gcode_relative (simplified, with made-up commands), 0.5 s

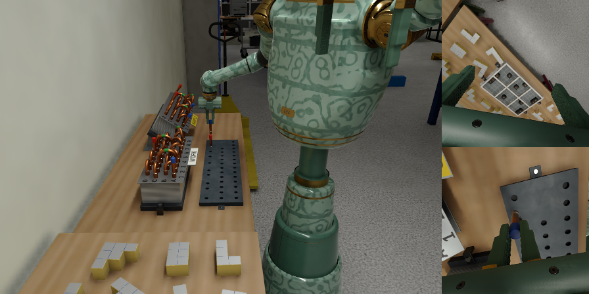R 70 -616 122, 0 -1 -100, -84 54 -1, 14. L 413 413 637, 0 0 -100, -1 100 0, 110. Base. Camera 848 739 727, -47 -77 -43, -85 53 -2

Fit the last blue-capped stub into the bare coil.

T1 G91 G1 X64.5 Y79.3 Z63.1 A0.0 B0.0 C0.0 S0.0
